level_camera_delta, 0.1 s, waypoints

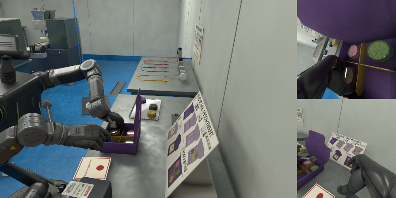R -169 444 595, 22 85 47, 94 -31 11, 48, tips 15 4 125, 15 90 126, 6 44 74, -10 41 66, -21 39 60. L -167 624 932, -19 96 21, -74 0 -67, 38, tips 15 -10 124, 15 -83 125, 6 -43 74, -10 -41 65, -21 -39 58. Base. Camera 656, 1 42 91, 100 -2 0

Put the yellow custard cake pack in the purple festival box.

R500500500500500499501t500500500m501500500r500500500l500500498 L500489500500500500499t500500500i500500500m500500500r500500500l500500500 B500500500
